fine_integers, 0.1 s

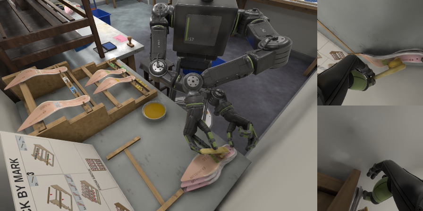R 573 219 832, 96 -2 -27, 4 99 9, 41, tips 15 19 124, 24 74 125, 7 74 125, -10 40 66, -22 39 60. L 655 91 915, 65 74 -16, -42 54 73, 4, tips 14 -38 125, 21 -56 127, 3 -59 126, -13 -59 122, -28 -65 110. Base. Camera 924 -15 1387, -65 -16 -75, -23 97 -1
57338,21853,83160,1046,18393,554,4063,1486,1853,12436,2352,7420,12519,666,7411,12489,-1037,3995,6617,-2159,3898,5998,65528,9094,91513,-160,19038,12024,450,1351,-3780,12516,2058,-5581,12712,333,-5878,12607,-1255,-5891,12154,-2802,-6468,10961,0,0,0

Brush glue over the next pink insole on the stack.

57422,21582,82698,1127,18496,620,4121,2631,1792,12426,2355,7424,12517,667,7415,12485,-1046,3998,6613,-2098,3900,6041,67956,6427,92771,-136,19026,12053,0,1418,-4450,12324,2022,-5007,12581,333,-5851,12602,-1237,-5762,12110,-2798,-6456,10959,2,-4,0
